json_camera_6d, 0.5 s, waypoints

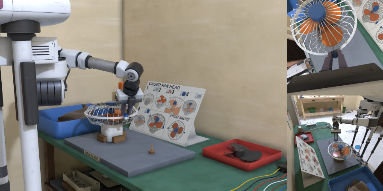R -80 76 1583, -18 77 61, 92 -8 37, 17. Base. Camera 530, 0 -99 -17
{"arm": {"position": [-0.080, 0.076, 1.583], "rotation": [-0.337, -0.632, 0.698, 0.924, -0.080, 0.374], "gripper": 0.017}, "base": [0.000, 0.000, 0.000]}

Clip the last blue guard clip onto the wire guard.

{"arm": {"position": [-0.078, 0.073, 1.581], "rotation": [-0.337, -0.632, 0.698, 0.924, -0.080, 0.373], "gripper": 0.035}, "base": [0.000, 0.000, 0.000]}
